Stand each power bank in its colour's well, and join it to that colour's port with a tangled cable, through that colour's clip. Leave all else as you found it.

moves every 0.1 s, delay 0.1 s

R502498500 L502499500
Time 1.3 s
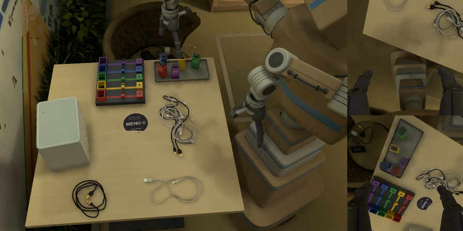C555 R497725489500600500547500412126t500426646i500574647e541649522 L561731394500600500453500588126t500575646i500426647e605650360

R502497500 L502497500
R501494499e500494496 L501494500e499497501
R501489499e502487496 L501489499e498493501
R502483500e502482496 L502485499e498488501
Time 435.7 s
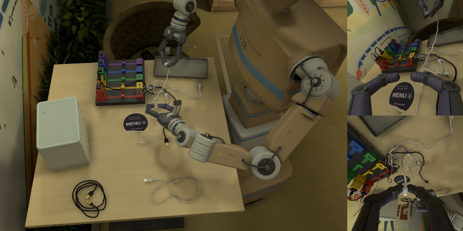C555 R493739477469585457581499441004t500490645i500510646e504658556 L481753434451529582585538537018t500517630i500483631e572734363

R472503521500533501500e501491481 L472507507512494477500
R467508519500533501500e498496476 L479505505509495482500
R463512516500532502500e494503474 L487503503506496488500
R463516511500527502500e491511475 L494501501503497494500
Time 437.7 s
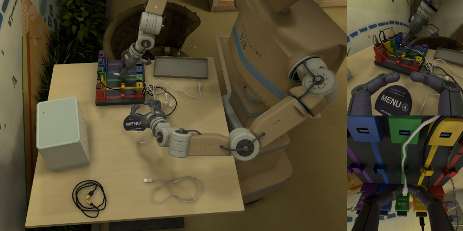C555 R442765485444583496506500400004t500490645i500510646e495678531 L469756438454531583588500548018t500517630i500483631e556726376

Rt500535476i500451454
L502498500
R502498500
hold
hold
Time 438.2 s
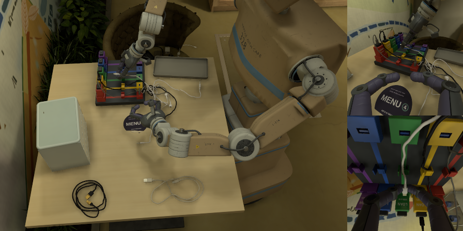C555 R442765484444583496506500400004t500489645i500510646e495678531 L469756438454531583588500548018t500517630i500483631e556726376

hold
R501501501497504499500
R500503502495507499500
R500503503495507499500
R500503503495506500500
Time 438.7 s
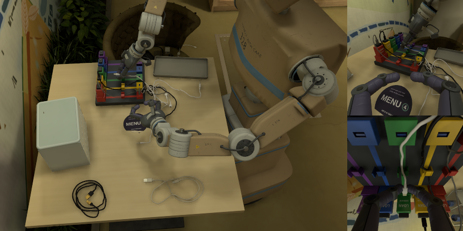C555 R442766485445583496501496400004t500489645i500510646e495679531 L469756438454531583588500548018t500517630i500483631e556726376

R500505503497504500500
R500505503
R500503504
R500501505
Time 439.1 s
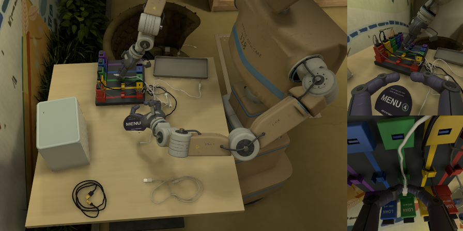C555 R441768486445583496495492400004t500489645i500510646e495681533 L469756438454531583588500548018t500517630i500483631e556726376

R500500504
R500500503
R500501502
R501501501
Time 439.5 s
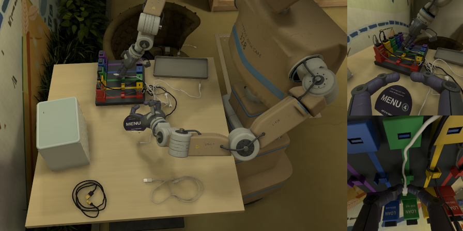C555 R441769487445583496495492400004t500489645i500510646e494681534 L469756438454531583588500548018t500517630i500483631e556726376

R501502500
R500503500499501500500
R500504500499505500500
R500503501500508500500
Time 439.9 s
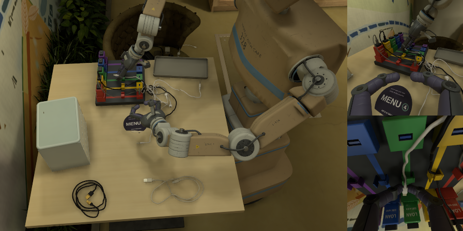C555 R440771488445583496494491401004t500489645i500510646e494683534 L469756438454531583588500548018t500517630i500483631e556726376

R500502500500506500500
hold
R501501500
hold
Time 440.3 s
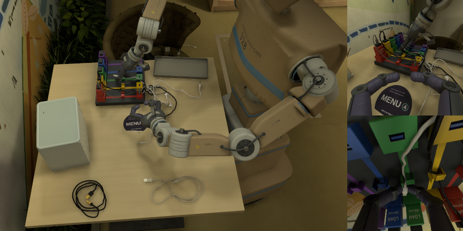C555 R440772488445583500486491401003t500489645i500510646e494684531 L469756438454531583588500548018t500517630i500483631e556726376

R501501497500500500500
R500501495
R500501493
R500501493 L502498500
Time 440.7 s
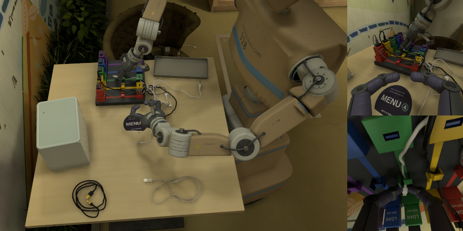C555 R440772486445583500486491401003t500489645i500510646e494684530 L469756438454531583588500548018t500517630i500483631e556726376

R499501495
R498501496
hold
hold
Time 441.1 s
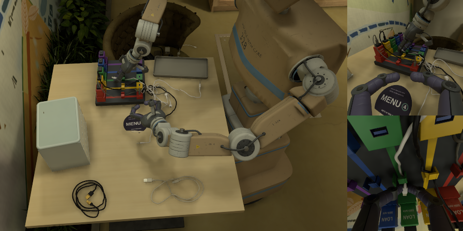C555 R439772485445583501486491401003t500489645i500510646e495685527 L469756438454531583588500548018t500517630i500483631e556726376

hold
hold
hold
hold
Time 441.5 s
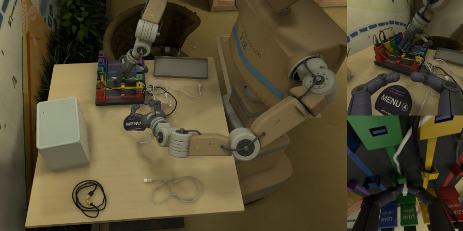C555 R438772485445583500486491401003t500489645i500510646e495685527 L469756438454531583588500548018t500517630i500483631e556726376

hold
hold
hold
hold
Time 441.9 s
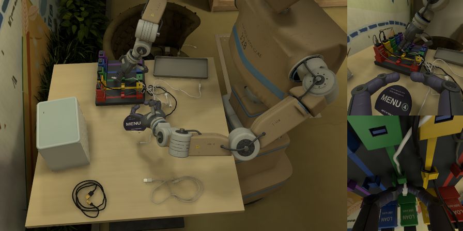C555 R438772485445583500486491401003t500489645i500510646e495685527 L469756438454531583588500548018t500517630i500483631e556726376

R501501499500500501500
R501500499501498503500
R502498498502495506500
R503494498503492510500
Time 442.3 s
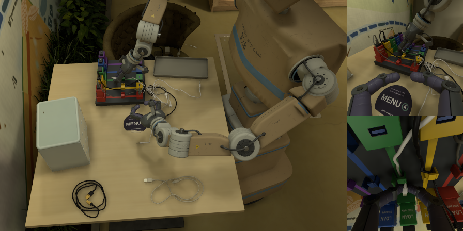C555 R438772484442582501488492401003t500489645i500510646e495685527 L469756437454531583588500548018t500517630i500483631e556726376

R504490497504491514500
R503486497503492514500e500501502
R501483498502494513500e499500502
R499480500501498513500
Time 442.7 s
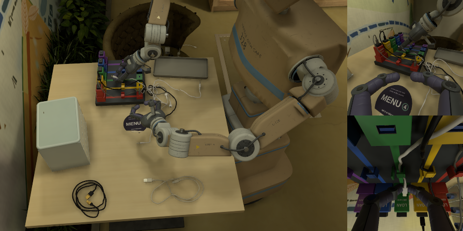C555 R439768483428569497502497400003t500489645i500510646e495684528 L469756437454531583588500548018t500517630i500483631e556726376

R498477500500500515500
R498473499498500517500
R496471499498500517500t500535477i500451453
R495469499499500514500
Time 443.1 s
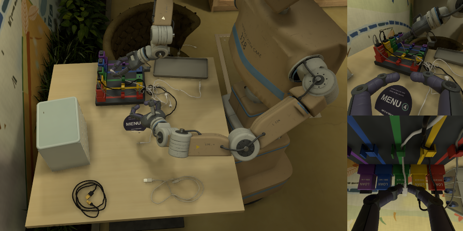C555 R437757483414551495504497400004t500489645i500510646e495683527 L469756437454531583588500548018t500517630i500483631e556726376

R494468498499500511500
R494467498500500508500e504487498
R494469499500500505500e503484499
R496475499500501503500
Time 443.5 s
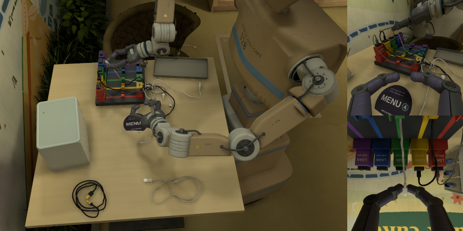C555 R434745482408539495504497400004t500489645i500509646e496680526 L469756438454531583588500548018t500517630i500483631e556726376

R497483500500501502500
hold
R501497501
hold
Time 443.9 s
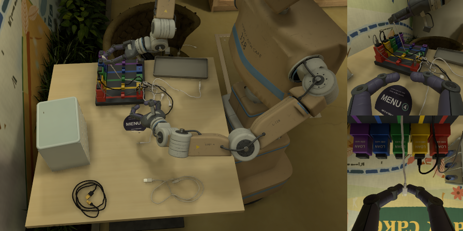C555 R432738482407536495504497400004t500489645i500509646e496676526 L469756437454531583588500548018t500517630i500483631e556726376

R502498500
hold
hold
hold
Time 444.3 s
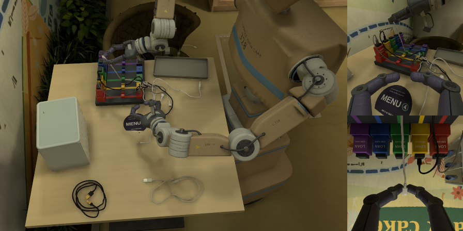C555 R432738482407536495504497400004t500489645i500509646e496676526 L469756437454531583588500548018t500517630i500483631e556726376

hold
hold
hold
hold
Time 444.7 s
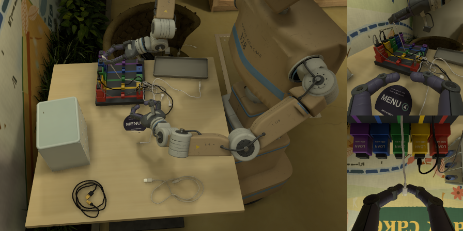C555 R432738482407536495504497400004t500489645i500509646e496676526 L469756437454531583588500548018t500517630i500483631e556726376

hold
hold
hold
hold
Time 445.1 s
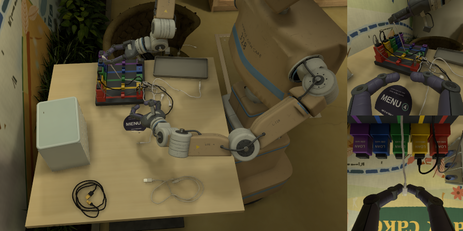C555 R432738482407536495504497400004t500489645i500509646e496676526 L469756437454531583588500548018t500517630i500483631e556726376

R501495500
R499491500
R498486499498500500500
R497484498495501500500
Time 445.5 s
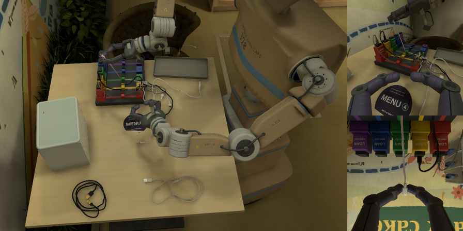C555 R431736482407536495504497400004t500489645i500509646e497675526 L469756437454531583588500548018t500517630i500483631e556726376

R497486499489504500500
R497490501481507500500
R498496502473510500500e497509507
R498500502467512499500e496513508
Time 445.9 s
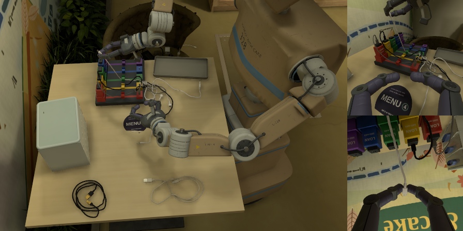C555 R429731481406535495496475403004t500489645i500509646e496674529 L469756437454531583588500548018t500517630i500483631e556726376

R498501503464513499500
R499501503463513499500
R499502503463512499500
R499502502463512499500e497516511
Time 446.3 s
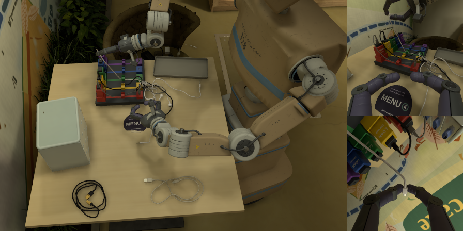C555 R428733482406532495479429433004t500489645i500509646e494681534 L469756437454531583588500548018t500517630i500483631e556726376

R500502501464512498500
R501502500463511498500e498525518
R501503501463511499500e500534524
R501503502463511499500e502533525
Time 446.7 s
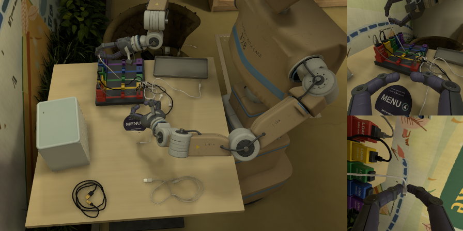C555 R426734483405531494470406485004t500489645i500509645e494691540 L469756437454531583588500548018t500517630i500483631e556726376

R501503502464511499500
R502502501464510499500e504516515
R501502500463510499500e504514514
R501502500462510499500e504512510
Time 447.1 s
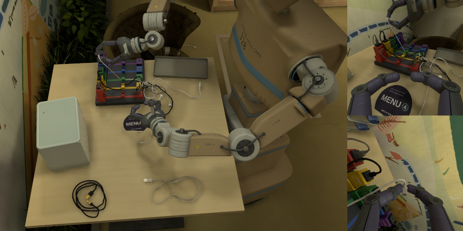C555 R426736484405529495471411535004t500489645i500509645e495703549 L469756438454531583588500548018t500517630i500483631e556726376

R501502500463510499500e503510506
R500502501462510499500t500537473i500452457e503513502
R499502500462509500500e504516499
R499502501463509500500
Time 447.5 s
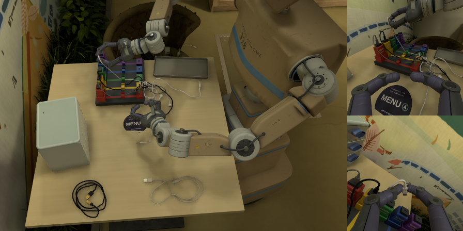C555 R426739484404527494481451585003t500489645i500509646e497710553 L469756438454531583588500548018t500517630i500483631e556726376

R500504501466509499500e505520493
R500506501471507499500e507525491
R500510501479505500500e508524491
R500512501488503501500e507519491
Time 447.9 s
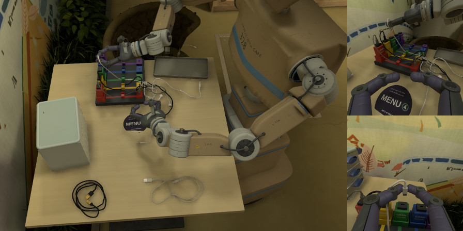C555 R425741484404525493491493599003t500490645i500510646e500718551 L469756438454531583588500548018t500517630i500483631e556726376

R500511500
R501508500499501500500
R502504500
hold
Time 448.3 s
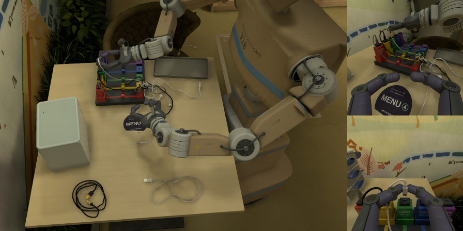C555 R425747485403524493494503600003t500490645i500510646e502723549 L469756438454531583588500548018t500517630i500483631e556726376

hold
hold
R502501500501499501500
R502504499502499501500
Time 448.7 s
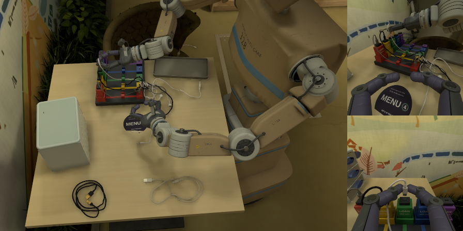C555 R425747485403524493494503600003t500490645i500510646e502724549 L469756438454531583588500548018t500517630i500483631e556726376

R501506499503499501500
R501505499503499500500
R502502500
hold
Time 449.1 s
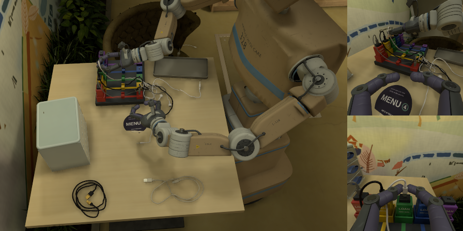C555 R424750484403524493493499600003t500490645i500510646e502724548 L469756438454531583588500548018t500517630i500483631e556726376

hold
hold
hold
R501499500
R501500500
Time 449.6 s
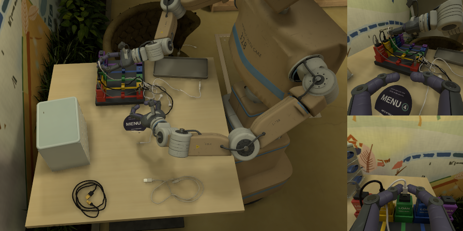C555 R424750484403524493492499600003t500490645i500510646e502725548 L469756438454531583588500548018t500517630i500483631e556726376

R501500500
R502500500
R502501500
R502501500
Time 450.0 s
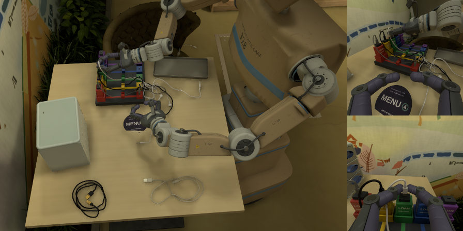C555 R424751484403524493492499600003t500490645i500510646e502725548 L469756438454531583588500548018t500517630i500483631e556726376

R502501500
R502502500
R502503501
R502504501501500500500
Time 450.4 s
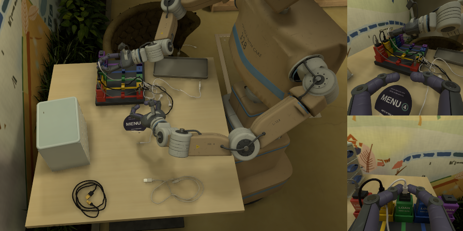C555 R424751484403524493492499600003t500490645i500510646e502725548 L469756438454531583588500548018t500517630i500483631e556726376

hold
R501499500500500500500
hold
hold
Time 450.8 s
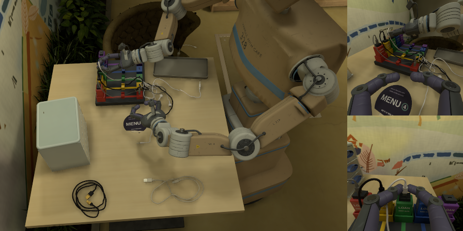C555 R424751484403523493492499600003t500490645i500510646e503725548 L469756438454531583588500548018t500517630i500483631e556726376

hold
hold
hold
R502498501501500500500
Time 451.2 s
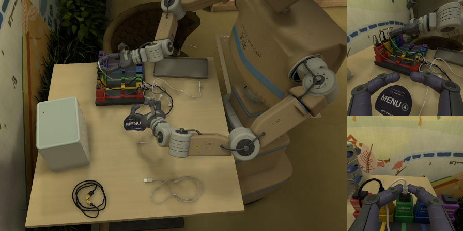C555 R424751484403523493492499600003t500490645i500510646e503725548 L469756438454531583588500548018t500517630i500483631e556726376

R502497501
R502497501501501500500
R502496501
hold
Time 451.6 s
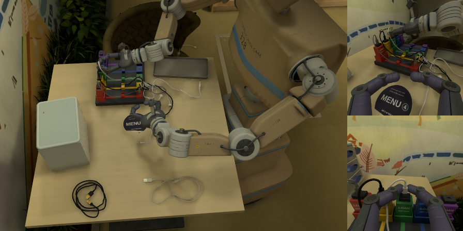C555 R424751485403524493493498600003t500490645i500510646e502725548 L469756438454531583588500548018t500517630i500483631e556726376

R502497500
hold
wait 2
R502499499
R502500499
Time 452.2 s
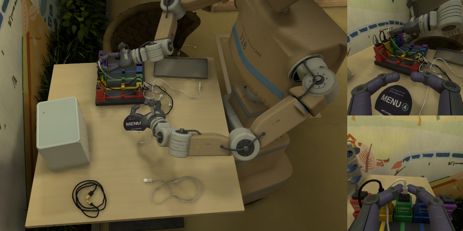C555 R424750485403524494493498600003t500490645i500510646e502725548 L469756438454531583588500548018t500517630i500483631e556726376

R501500500
R501501500
R502501500
R502501500
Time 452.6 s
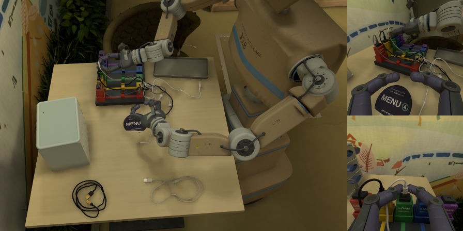C555 R424751484403524494493498600003t500490645i500510646e502725547 L469756438454531583588500548018t500517630i500483631e556726376

R502502500
R502503500
R502504500
hold
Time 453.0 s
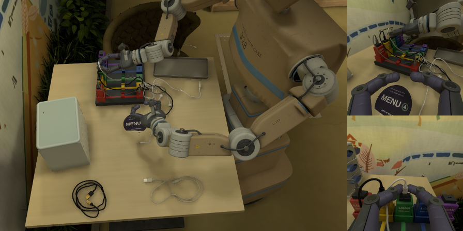C555 R424751484403523494493498600003t500490645i500510646e502725547 L469756438454531583588500548018t500517630i500483631e556726376

R502505500501500499500
R501499500500500500500
hold
R502499500
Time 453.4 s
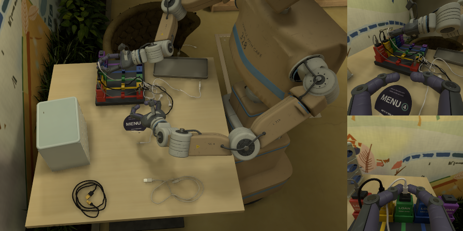C555 R424751484403523494493499600003t500490644i500510646e503726547 L469756438454531583588500548018t500517630i500483631e556726376

hold
hold
hold
R502500501501500499500
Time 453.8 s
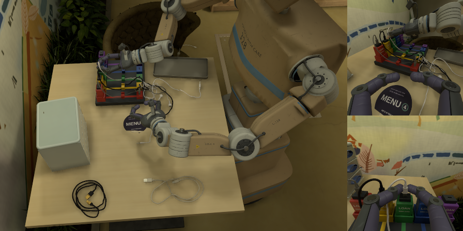C555 R424751484403523494493499600003t500490644i500510646e502726547 L469756438454531583588500548018t500517630i500483631e556726376

R502501501
R502503500
R502505500
R502506501
